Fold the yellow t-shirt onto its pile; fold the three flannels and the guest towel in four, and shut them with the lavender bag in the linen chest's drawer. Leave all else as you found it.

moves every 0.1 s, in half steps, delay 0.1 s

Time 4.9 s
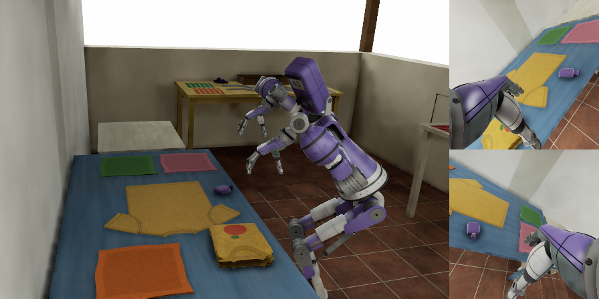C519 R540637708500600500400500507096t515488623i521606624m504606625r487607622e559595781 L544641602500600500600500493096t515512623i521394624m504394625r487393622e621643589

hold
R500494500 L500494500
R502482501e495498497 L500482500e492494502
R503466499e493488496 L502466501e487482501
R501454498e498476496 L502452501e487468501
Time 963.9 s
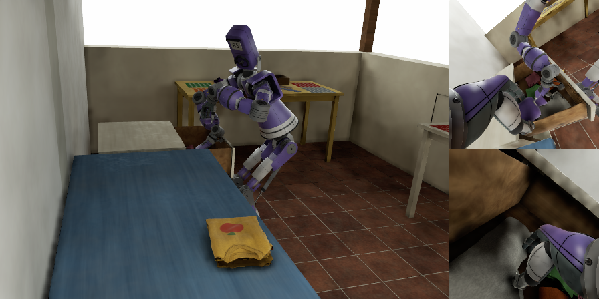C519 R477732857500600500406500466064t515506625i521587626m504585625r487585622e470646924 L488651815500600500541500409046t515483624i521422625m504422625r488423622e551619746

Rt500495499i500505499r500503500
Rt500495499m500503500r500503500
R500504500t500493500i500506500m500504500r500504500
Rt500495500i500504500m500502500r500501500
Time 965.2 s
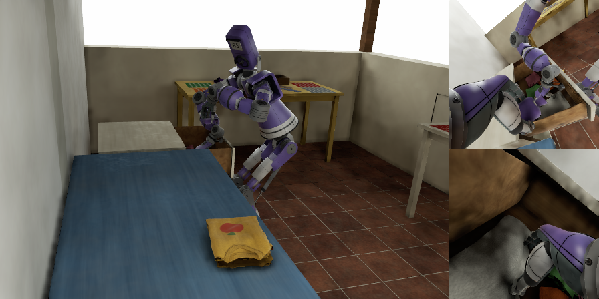C519 R477733857500600500406500466088t515495624i521600625m504596625r487597622e470646924 L488651815500600500541500409046t515483624i521422625m504422625r488423622e551619746

Rt500495499i500502500m500505500r500502500
R500502500t500494499i500503500m500505500r500503500
Rm500505500
R500504500t500494498i500503499m500506500r500504500
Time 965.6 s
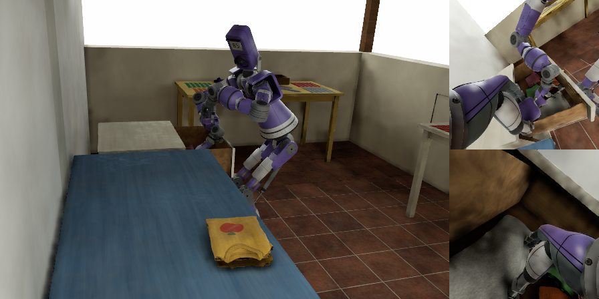C519 R477733858500600500406500466095t515492624i521603625m504601625r487600622e470646924 L488651815500600500541500409046t515483624i521422625m504422625r488423622e551619746

hold
Rt500492497i500504498m501507499r500504500
hold
Ri500503499
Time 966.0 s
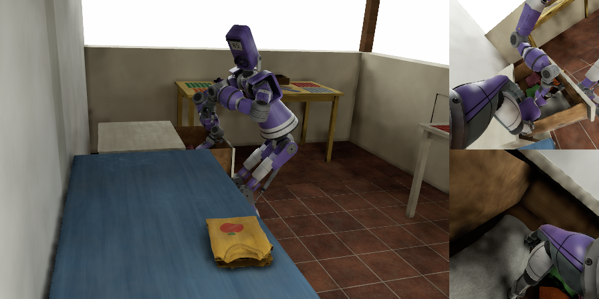C519 R477733858500600500406500466096t515487622i521606624m504607625r487605622e470646924 L488651815500600500541500409046t515483624i521422625m504422625r488423622e551619746

Rt500501500m500501500r500498500
Rt500517504i500493502m500495501
Rt500530505i499485504m500490502
Rt501532505i499481505m500486501r500495500
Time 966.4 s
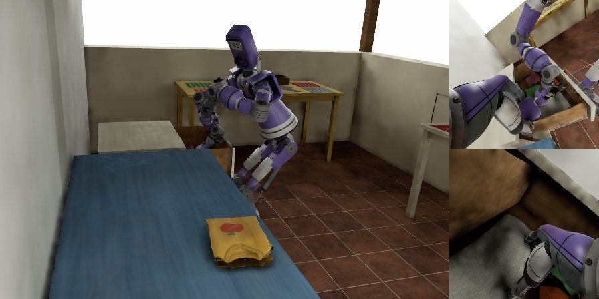C519 R477733858500600500406500466090t515497625i521602625m504603626r487603622e470646924 L488651815500600500541500409046t515483624i521422625m504422625r488423622e551619746

R500504500t501519502i500488503r500492500
R500502500t501506500i500495501m500496499r500495500
R499498502t500490499i500505499m500505500r500503500 Lt502487498m499504499
R497494501t500478497i500512497m500512500r500510499
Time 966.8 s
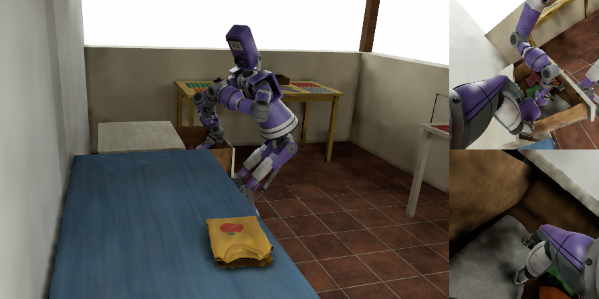C519 R477732858500600500406500466069t515510627i521594627m504595626r487598622e470646924 L488651815500600500541500409046t515483624i521422625m504422625r488423622e551619746

R500494500t500476496i500513496m500512499r500510499
R500496500t501480495i500511496
R500498500t501487495i500505498
Rt501492497i500501500 Lt499487498
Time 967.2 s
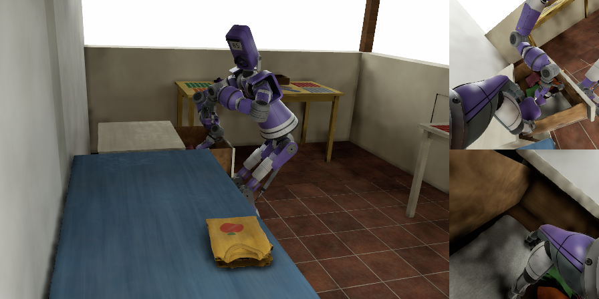C519 R477731858500600500406500466096t515484622i521608623m504607625r487607621e470646924 L488651815500600500541500409045t517483624i521422625m503423625r488423622e551619746

Rt500497499i500500501m500501500r500501500
Rt500501500i500501499m500503499r500503499
R500504500t500503501i500501499m500501500r500501500
R500506500t500500499i500506497m500505498r500504497
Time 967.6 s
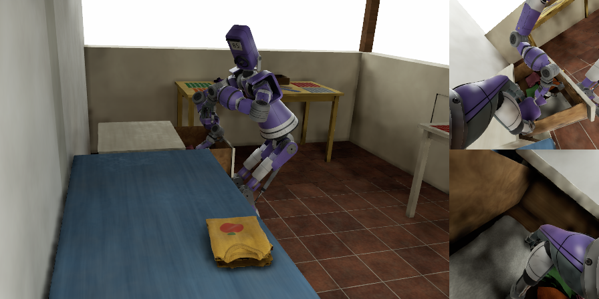C519 R477732858500600500406500466096t516483621i521605624m504609624r487609621e470646924 L488651815500600500541500409045t516483624i521422625m503422625r488423622e551619746

R500506500t500500499i500506497m500501499r500501499
R500506500t500497498i500508496m500505497r500505497
R500506500t500497498i501507496m500502499r500502499
R500508500t500495497i501509495m500505497r500505497
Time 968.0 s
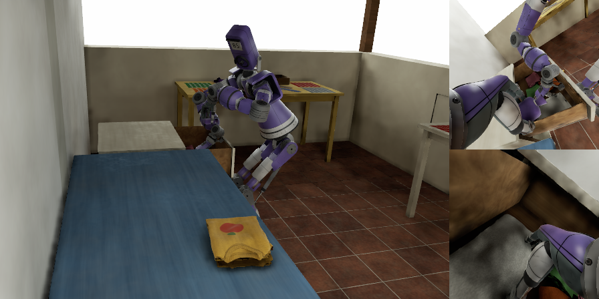C519 R477733858500600500406500466096t515481619i521609623m504612622r487613618e470647924 L488651815500600500541500409045t516483624i521422625m503422625r488423622e551619746

Rt499495497i501508494m500503498r500502499
R500504500i500510492m500505497r500504497
R500504500t499494496i500508491m500505497 Lt498487498i501506499m501504499
R500506500t500494495i500507494m500507495r500505496
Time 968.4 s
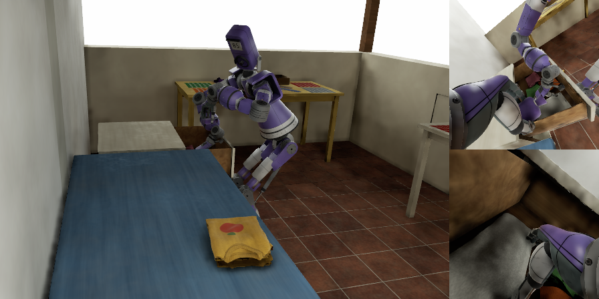C519 R477734858500600500406500466096t515475616i521619615m504617619r487617615e471647924 L488651815500600500541500409045t516483624i521422625m503422625r488423622e551619746

Rt500493495i500502500m500506496
R500504500t500493493i500504498m500510492r501507495
R500506500t500497498i500502499
R500506500t501500500m500502498
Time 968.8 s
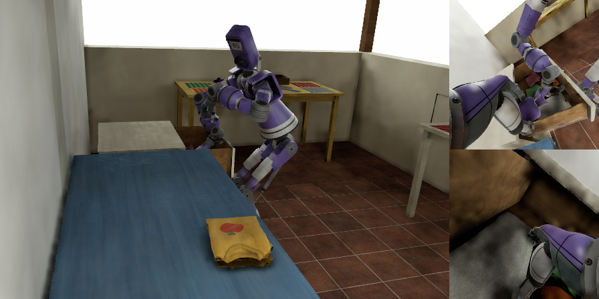C519 R477735858500600500406500466096t514467609i521623613m504626612r487623611e471648924 L488651815500600500541500409046t515483624i521422625m504422625r488423622e551619746

R500504500t501501501i500498501r500499501
R500504500t500508505i500493504m500495503r500495504
R500504500t500517509i499488506m500493503
R500504500t500518509i499488505m500493503r500496503
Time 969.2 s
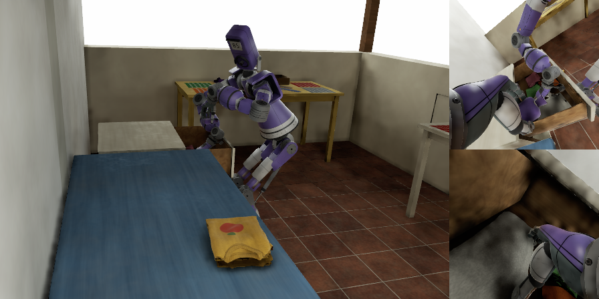C519 R477736858500600500406500466096t515474614i521619615m504623613r488621613e471648924 L488651815500600500541500409046t515483624i521422625m504422625r488423622e551619746

Rt501511506i500492503r500497502
R500504500t500502501i500498501m500499501 Lt501487498
Rt500496499i500501500m500502500
Rt500495498i500502500r500498501
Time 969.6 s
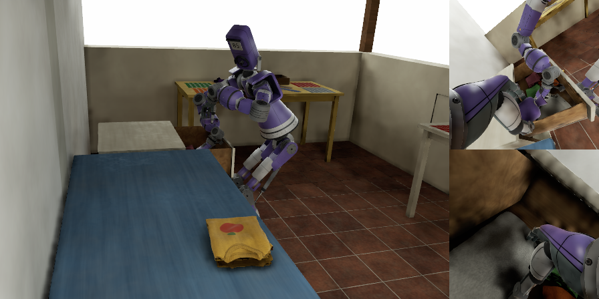C519 R477736857500600500406500466096t515480617i520615617m504620615r488618615e471648924 L488651815500600499541500409046t515483624i521422625m504422625r488423622e551619746

Rt500497499i500500501m500500502r500497502
Rt500498499m500498502r500496503
Rm500498502
Ri501499501r499497502
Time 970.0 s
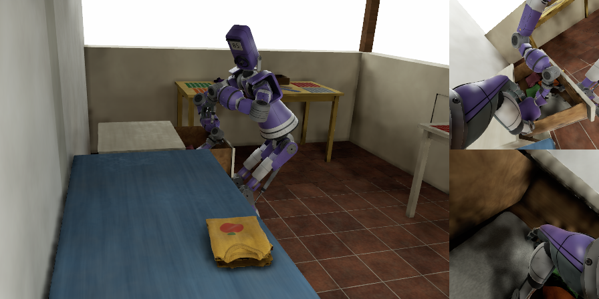C519 R477736857500600500406500466096t515476616i520615618m504620617r488614618e471648924 L488651815500600500541500409046t515483624i521422625m504422625r488423622e551619746

hold
R502500501t500499499i500501500r500501499
R502496501t500498499i500504498m500501500r500506496
R500492500t500497498i500505497m500502499r500509494
R500488500i500505497
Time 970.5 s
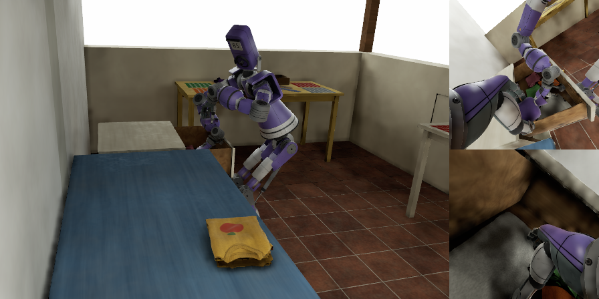C519 R477735858500600500406500466096t515475615i521617617m504620617r487616616e471648924 L488651815500600500541500409046t515483624i521422625m504422625r488423622e551619746

R500480500
R499474502503500499500
R497470501
R497466501500498500500e488478504
